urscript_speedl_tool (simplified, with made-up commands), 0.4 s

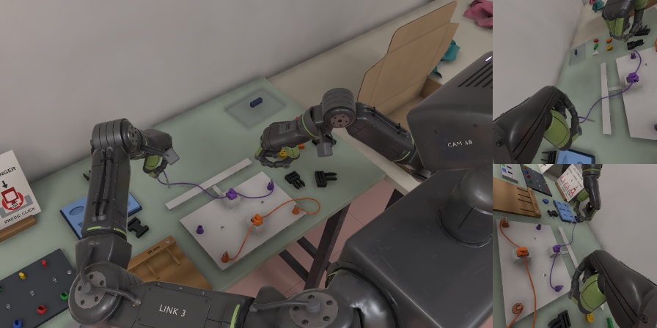R 123 819 741, -4 100 1, -99 -4 15, 0, tips 17 40 105, 19 52 107, 7 44 67, -10 42 60, -22 41 54. L -129 813 710, 5 100 2, -35 4 -93, 0, tips 18 -39 106, 19 -51 107, 6 -45 63, -10 -42 56, -22 -42 51. Base. Camera 901, 6 74 67, 100 -8 0

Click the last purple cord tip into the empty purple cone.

right: speedl(in_tool([0.000, 0.000, 0.000, 0.00, 0.00, 0.00]), a=5)
right: rq_move(255)
right: set_thumb([0.000, 0.000, 0.000])
right: set_index([0.000, 0.000, 0.000])
right: set_middle([0.000, 0.000, 0.000])
right: set_ring([0.000, 0.000, 0.000])
right: set_little([0.000, 0.000, 0.000])
left: speedl(in_tool([0.001, 0.000, -0.013, 0.00, 0.00, 0.00]), a=5)
left: rq_move(255)
left: set_thumb([0.000, 0.000, 0.000])
left: set_index([0.000, 0.000, 0.000])
left: set_middle([0.000, 0.000, 0.000])
left: set_ring([-0.001, -0.002, -0.002])
left: set_little([0.000, 0.000, 0.000])
set_base([0.000, 0.000, 0.000])
